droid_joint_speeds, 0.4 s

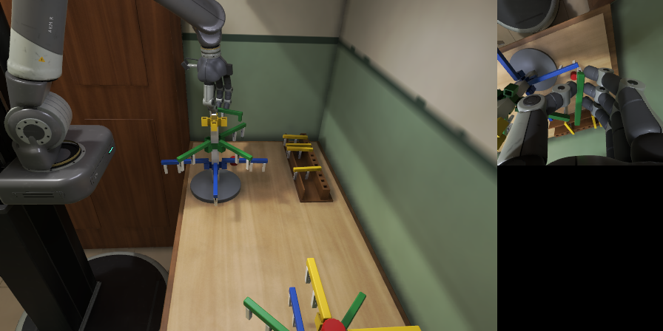R joints -13 12 22 111 -21 62 -50, 476 270 230, 6 7 -100, 35 93 8, 6, tips 0 -16 175, 30 14 178, 0 14 178, -30 13 178. Torso joints 725. Base. Camera 514 -698 675, 7 81 -58, 100 -6 4

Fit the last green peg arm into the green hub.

[0.09, -0.66, -0.09, 0.67, 0.28, -0.09, 0.48, 1.00, 0.000, 0.000, 0.000, 0.000, 0.000, 0.000, 0.000, 0.000, 0.000, 0.000, 0.000, 0.000, 0.000, 0.000, 0.000, 0.000]
